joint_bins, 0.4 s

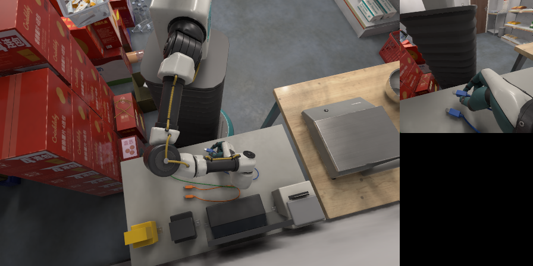R joints -28 74 107 117 -87 -61, 136 -365 895, -65 10 -75, 15 99 0, 2, tips 16 35 125, 16 60 126, 6 44 67, -10 40 59, -21 40 54. Torso joints 408. Base. Camera 150 -656 1844, -8 36 -93, 99 15 -3

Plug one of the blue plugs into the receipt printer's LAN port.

125 138 130 137 134 126 0 128 128 128 128 128 128 128 129 128 127 129 127 128 129 127 128 128 128 128
